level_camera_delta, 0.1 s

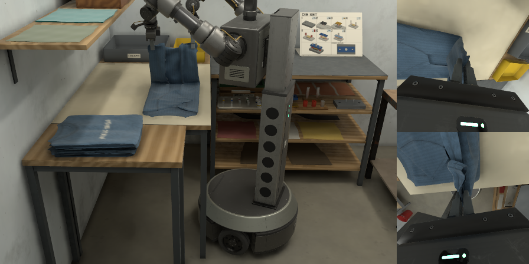R -28 571 2119, 1 98 -17, -2 17 98, 5. L -237 571 2107, -1 94 34, -2 -34 94, 6. Base. Camera 803, 0 45 89, 100 0 0

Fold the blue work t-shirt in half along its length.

R504500515500505500495 L504500525500505500501 B496500522
